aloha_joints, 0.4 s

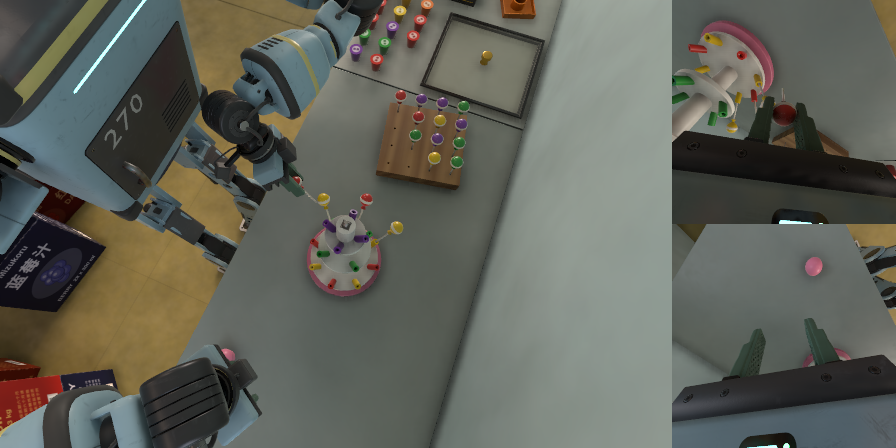R joints 104 68 -94 115 89 -88 -13, 411 -345 1008, 0 -1 -100, -87 49 0, 50. L joints 88 16 -99 128 46 -101 144, 336 24 937, 44 1 -90, -49 84 -23, 25. Torso joints 491. Base. Camera 532 -232 1609, -13 29 -95, 93 37 -1
[1.530, 0.274, -1.722, 2.232, 0.796, -1.754, 2.514, 0.23, 1.823, 1.179, -1.633, 2.003, 1.545, -1.529, -0.229, 0.46, 0.491, 0.000, 0.000, 0.000]

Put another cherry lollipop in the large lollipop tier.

[1.523, 0.041, -1.781, 2.026, 0.693, -1.751, 2.503, 0.18, 1.822, 1.177, -1.633, 2.003, 1.546, -1.529, -0.227, 0.46, 0.491, 0.000, 0.000, 0.000]
